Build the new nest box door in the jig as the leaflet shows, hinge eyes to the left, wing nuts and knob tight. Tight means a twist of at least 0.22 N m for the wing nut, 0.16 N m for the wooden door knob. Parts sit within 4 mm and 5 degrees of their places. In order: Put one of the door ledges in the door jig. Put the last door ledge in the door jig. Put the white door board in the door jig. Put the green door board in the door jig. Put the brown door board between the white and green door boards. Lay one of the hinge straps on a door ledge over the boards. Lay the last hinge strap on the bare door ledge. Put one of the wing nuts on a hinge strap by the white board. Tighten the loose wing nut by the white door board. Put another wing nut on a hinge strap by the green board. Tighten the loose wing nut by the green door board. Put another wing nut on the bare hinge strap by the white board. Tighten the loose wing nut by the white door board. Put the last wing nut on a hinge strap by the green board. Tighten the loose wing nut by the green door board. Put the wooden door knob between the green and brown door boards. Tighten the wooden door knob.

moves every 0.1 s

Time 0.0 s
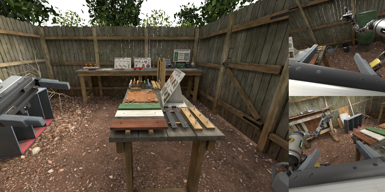C518 R572518298407523530530498595110e621570247 L446527321599512505500541409110e387570266 E497518

hold
R500497500 L500497500
R500491500e500491500 L500491500e500491500
R500483500e500483500 L500483500e500483500
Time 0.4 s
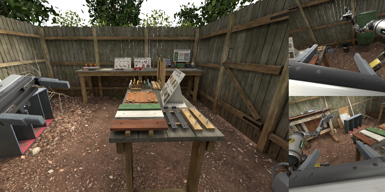C518 R572518298407522530530498595110e622570247 L446526321599512505500540409110e387571266 E497518

R500477500e501477500 L500476500e500477501
R500476500e502476500 L500475500e500477502
R500477500e501477500 L500478500e500479501
R500480500e500480500 L500481500e500481499
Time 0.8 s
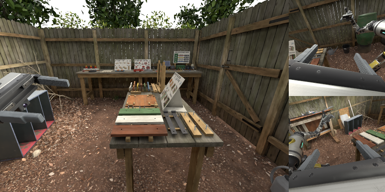C518 R572517298407523530530498595110e622569247 L446525321599512505500540409110e387570267 E497518

R500481500e499481500 L500481500e500481499
R500482500e499483500 L500482500e500481499
R500488500e497487500 L500488500e500485497
hold
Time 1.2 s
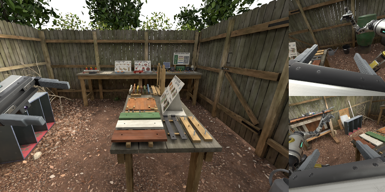C518 R572519298407523530530498595110e622570247 L446527321599512505500541409110e387571266 E497518

L500499500
hold
R500498500
hold
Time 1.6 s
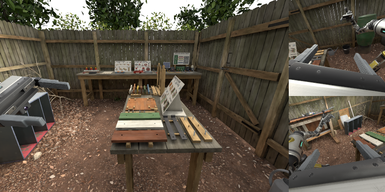C518 R572519298407523530530497595110e621570247 L446527321599512505500541409110e387571266 E497518

E503505
E516526
E534555
E549579
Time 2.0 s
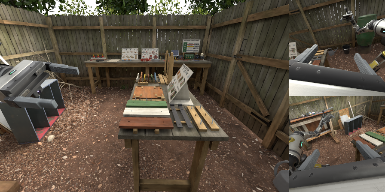C526 R578515292410523537538498593110e623567238 L454524325599512497493541409110e391567275 E502526

E552584
E542567
hold
hold
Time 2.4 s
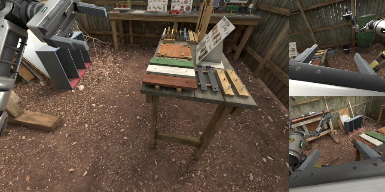C541 R587510280417523552553498585110e623561219 L471518333597512481478541411110e401562295 E512541

hold
hold
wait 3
B501500498
B503500491
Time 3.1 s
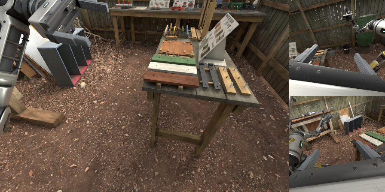C542 R588509279418523552553497585110e623561218 L472518334597512480477541412110e401561296 E512542

B506500481
B510500470
R501500500 L501500500 B514499460
B517499452
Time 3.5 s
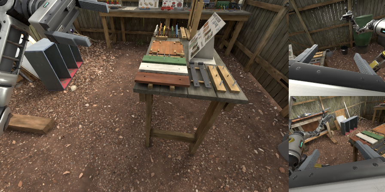C542 R588509279418523552553497585110e623561218 L472518334597512480477541412110e401561296 E512542

R501500499 L502500501 B519499444
R500500499 B522499437
B524499430
B525498426
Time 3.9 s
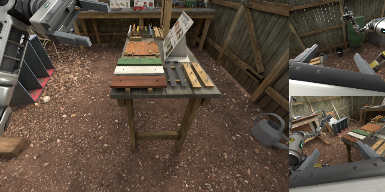C542 R588509279418523552553498585110e623561218 L472518334597512480477541412110e401561296 E512542

B526498422
B527498420
B528498419
B528498419
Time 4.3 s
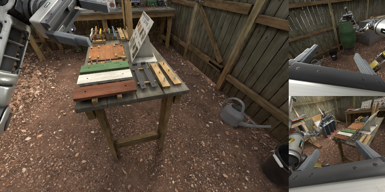C542 R588509279418523552553498585110e623561218 L472518334597512480477541412110e401561296 E512542

B527498421
B526498424
B524498429
B522499434
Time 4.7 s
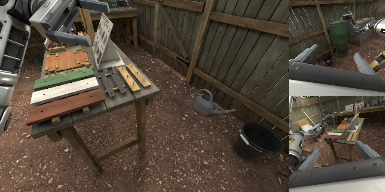C542 R588509279418523552553498585110e622561218 L472518334597512480477540412110e401561296 E512542

B520499440
B518499448
B515499457
B511500466
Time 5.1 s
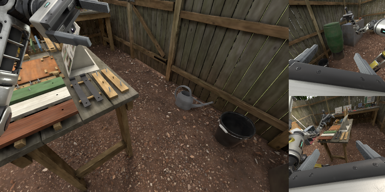C542 R588509279418522552553498585110e622561218 L472518334597512480477540412110e401561296 E512542

R499500500 L499500499 B508500476
B505500487
R499500501 L498500500 B503500498
B507500510
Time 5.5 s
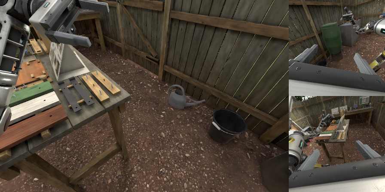C542 R588509279418522552553498585110e622561218 L472518334597512480477541412110e401561296 E512542

L499500500 B516500524
B527501539
R500501503 B536502551
L499501501 B543502561
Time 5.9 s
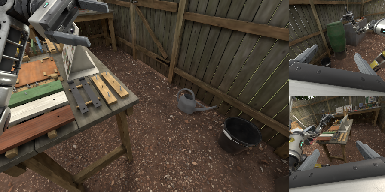C542 R588509279418522552553497585110e623561218 L471518334597512480477541412110e401561296 E512542

L499501500 B548503568
L499500500 B551503573
B551504574
B550503572
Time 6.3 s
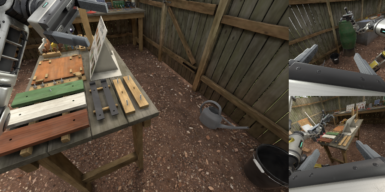C542 R588509280418523552553498585110e622560218 L471518334597512480477540411110e401561295 E512542

B547503567
B541502560
B534502550
B526501538
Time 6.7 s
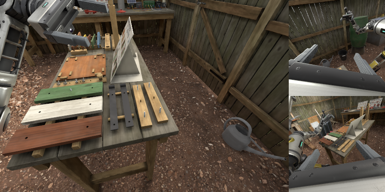C542 R588509279418523552553498585110e623560218 L471518334597512480477540411110e401561295 E512542

L501500499 B517501524
B507500510
R500499497 L501500499
L501499499
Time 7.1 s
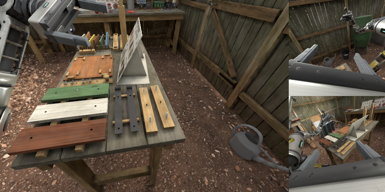C542 R588509279418523552553497585110e623560218 L471518334597512480477541412110e401561295 E512542

hold
hold
hold
hold
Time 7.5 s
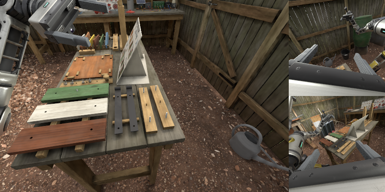C542 R588509279418523552553498585110e623561218 L471518334597512480477541412110e401561296 E512542

R502508505498504499460 L503505501498496501460
R505517512495509498460 L507511502495490502460
R509528520491516496465 L512518502492483503460
R511537525488522495500 L516523504490478504480
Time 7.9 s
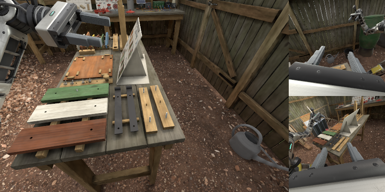C542 R590518285429532563567503574060e621563216 L475524335599514497492532405060e397563290 E512542

R514544529486525494500 L518528504488474504500
R515547530485526493500 L518530504487473505500
R516547530485527493500 L518531504486472505500
R516547529486527493500 L517532504487472505500e483481487
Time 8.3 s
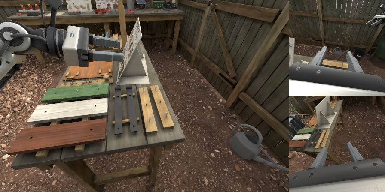C542 R597538298461552576591508542060e620565211 L483537337591524532530514406060e387561279 E512542

R515545527486526494500 L516531502488474505500e493488498
R514542525486524494500 L514529502488475504500e506501509
R514539524487523494500 L513528502488475504500e520515518
R513538522488522495500 L513528503488474504500
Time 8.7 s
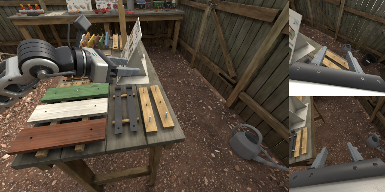C542 R603556309492569572600505506060e624555208 L490549337573538557562502421060e389561282 E512542

R510531518490518496500 L513527503488474504500
R509521511493514497500 L512527502488475504500
R507513506496509498500e502429503 L511527501488475505500
R504507504498504499500e499453503 L512529500488474505500e555514527
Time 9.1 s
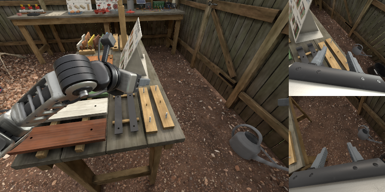C542 R606565314507575565599500489060e628527210 L495561338545553572586494450060e408572294 E512542

L514531499487472505500e552501528
L514532497486471505500e549489529
L513531496486472505500e546484526
L512530496487474505500e541481522
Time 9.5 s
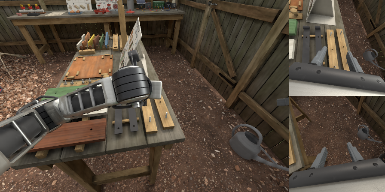C542 R606565314507576565599500488060e627523211 L501575336511570571599495490060e429569305 E512542

R500500500 L512526496489477505500e532466523
L508519497492483504500e521464519
L504512498494488502500e513474512
hold
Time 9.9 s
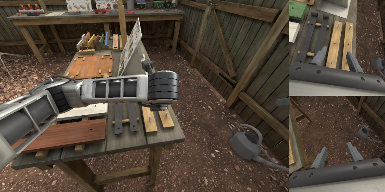C542 R606565314507576565599500488060e627523211 L504582335491577564599500514060e440557313 E512542

hold
L500501500
L499506504e496495501
L498511510e491489503
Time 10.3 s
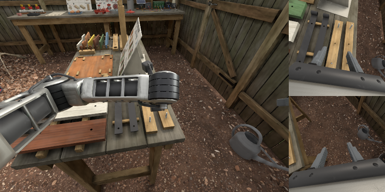C542 R606565314507575565599500489060e627523211 L504584337491577563599500513060e439556313 E512542

L496517517e489486503
L495522521e488486503
L494526524499500500500e489485503
L494527524e492488502
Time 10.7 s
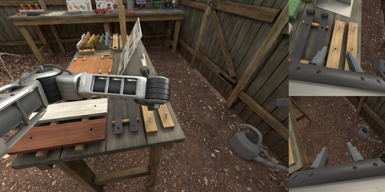C542 R606565314507576565599500489060e627523211 L502594346491577563599500514060e435550315 E512542

L495525519e495497500
L497524511e496506498
L498520505e499508498
L500515501
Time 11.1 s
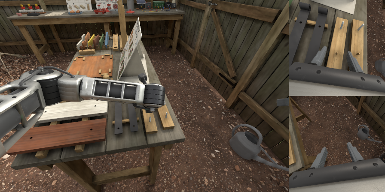C542 R606565314507576565599500489060e627523211 L500603350491578563599500513060e434550314 E512542

L500508500
hold
L500500500
L500500499500500499460
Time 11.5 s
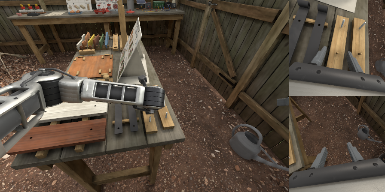C542 R606565314507576565599500489060e627523211 L501604350491578563599500513060e434551314 E512542

L500500500500500500460
L500500500500500500460
L500500500500500500490
L500500500500500500490
L500500500500500500490
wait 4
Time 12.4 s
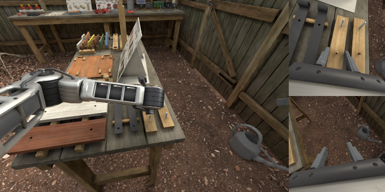C542 R606565314507576565599500489060e627523211 L501604350492578563599500513044e434551314 E512542

L500500500500500500516
hold
hold
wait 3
L501495500
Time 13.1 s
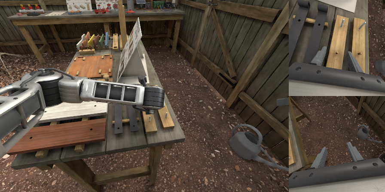C542 R606565314507576565599500489060e627523211 L501604350492578563599500513060e434551314 E512542

L501487500
L502478494
L503470484
L506465475501499500500e509480505
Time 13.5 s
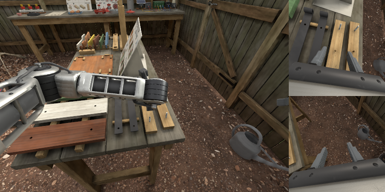C542 R606565314507576565599500489060e627523211 L502594346492577563599500513060e434548315 E512542

L508465471e514466507
L507470474e515461506
L504479481500500501500e510467504
L502489489e507480501
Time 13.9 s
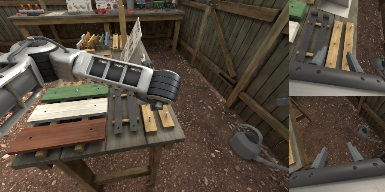C542 R606564314507576565599500489060e627522211 L504582336491577564599500514060e439533317 E512542

L501496495
hold
L500501500
hold
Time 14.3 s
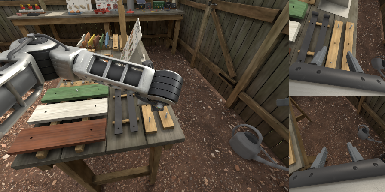C542 R606565314507576565599500489060e627523211 L504582335491577563599500514060e440532317 E512542

L500502503
L499508508
L496515515
L494522521
